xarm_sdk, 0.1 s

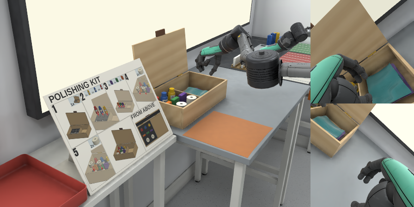R 495 -247 924, 9 2 -100, 99 5 9, 45, tips 14 17 124, 24 77 125, 6 77 125, -10 41 66, -21 39 59. L 662 -39 951, 19 0 -98, -98 0 -19, 29, tips 15 -25 124, 24 -69 125, 6 -69 125, -10 -40 66, -22 -39 59. Base. Camera 36 1218 1439, 53 -74 -42, -81 -58 0
right.set_servo_cartesian([495.3, -247.2, 924.3, 174.9, -0.7, 92.8])
right.set_gripper_position(400)
right.move_thumb(14.4, 16.9, 124.3)
right.move_index(23.9, 76.9, 125.1)
right.move_middle(6.3, 77.2, 125.0)
right.move_ring(-9.8, 40.6, 65.8)
right.move_little(-21.1, 39.3, 59.2)
left.set_servo_cartesian([662.3, -38.8, 950.9, -169.2, 0.0, -90.0])
left.set_gripper_position(259)
left.move_thumb(14.7, -24.8, 124.2)
left.move_index(23.7, -69.0, 125.3)
left.move_middle(6.3, -69.0, 125.0)
left.move_ring(-9.8, -39.8, 65.7)
left.move_little(-21.5, -39.3, 59.5)
base.move(0.0, 0.0, 0.0)

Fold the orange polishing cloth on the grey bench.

right.set_servo_cartesian([492.0, -228.4, 929.3, 176.3, 0.2, 97.4])
right.set_gripper_position(399)
right.move_thumb(14.6, 16.7, 124.3)
right.move_index(23.9, 76.8, 125.1)
right.move_middle(6.2, 77.0, 125.0)
right.move_ring(-10.0, 40.5, 65.5)
right.move_little(-20.8, 39.3, 59.3)
left.set_servo_cartesian([661.7, -38.9, 951.1, -169.2, 0.0, -90.0])
left.move_thumb(14.9, -24.5, 124.2)
left.move_index(23.7, -68.4, 125.3)
left.move_middle(6.3, -68.3, 125.0)
left.move_ring(-9.9, -40.0, 65.2)
left.move_little(-21.2, -39.1, 59.1)
base.move(-0.1, 0.1, 0.0)
